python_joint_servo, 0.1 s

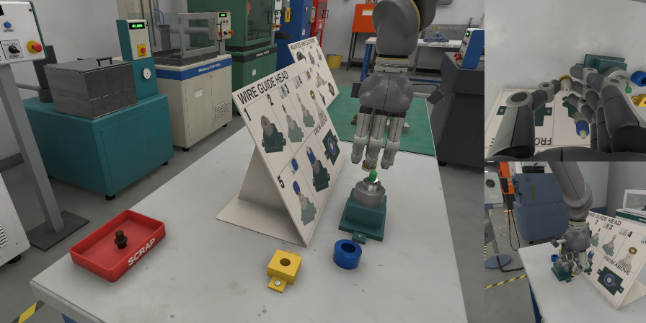R joints 74 31 -2 122 1 34 -139, 183 -419 948, 5 5 -100, 70 71 7, 18, tips 0 -20 175, 30 16 177, 0 21 178, -30 16 177. Torso joints 862. Base. Camera 671 30 1236, -33 -83 -46, -93 37 0
arm.servo_j([1.288, 0.546, -0.042, 2.133, 0.022, 0.586, -2.418])
arm.gripper.move(0.018)
arm.move_thumb(0.000, -0.020, 0.175)
arm.move_index(0.030, 0.016, 0.177)
arm.move_middle(0.000, 0.021, 0.178)
arm.move_ring(-0.030, 0.016, 0.177)
torso.move(0.862)
base.move(0.000, 0.000, 0.000)

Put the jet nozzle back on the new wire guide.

arm.servo_j([1.228, 0.438, -0.040, 2.181, -0.002, 0.661, -2.370])
arm.gripper.move(0.003)
arm.move_thumb(0.000, -0.015, 0.173)
arm.move_index(0.030, 0.017, 0.177)
arm.move_middle(0.000, 0.014, 0.176)
arm.move_ring(-0.030, 0.017, 0.176)
